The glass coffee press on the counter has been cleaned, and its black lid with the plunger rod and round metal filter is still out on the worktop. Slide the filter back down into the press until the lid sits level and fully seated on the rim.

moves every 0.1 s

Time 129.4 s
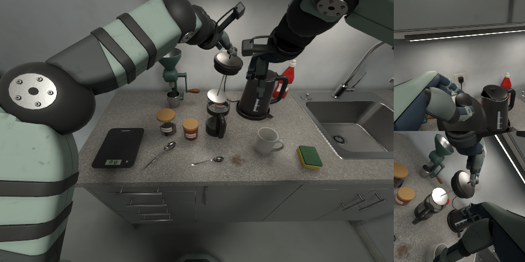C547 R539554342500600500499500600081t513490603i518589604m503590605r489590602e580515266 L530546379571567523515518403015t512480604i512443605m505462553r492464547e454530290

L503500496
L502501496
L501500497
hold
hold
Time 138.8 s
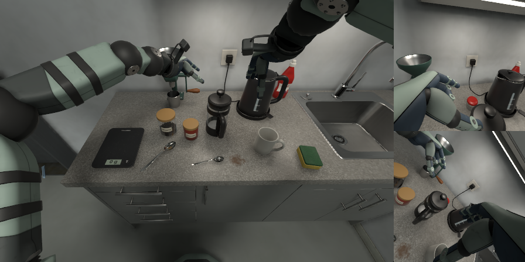C547 R539554342500600500499500600081t513490603i518589604m503590605r489590602e580515266 L503566380578560515517502401048t512502604i512419606m505464562r492467555e425539292

hold
hold
hold
hold
hold
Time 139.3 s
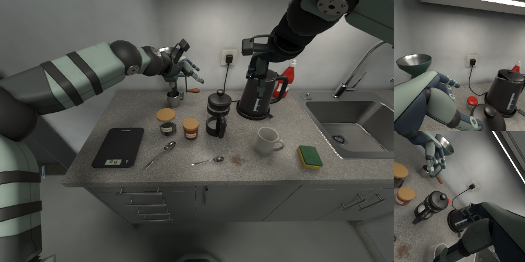C547 R539554342500600500499500600081t513490603i518589604m503590605r489590602e580515266 L504566380578561515517502401048t512502604i512419606m505464562r492467555e425539292

hold
hold
hold
hold
hold
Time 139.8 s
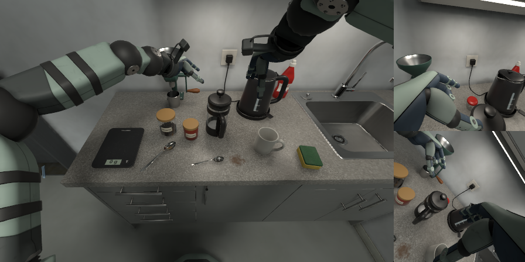C547 R539554342500600500499500600081t513490603i518589604m503590605r489590602e580515266 L504566380578561515517502401048t512502604i512419606m505464562r492467555e425539292

done
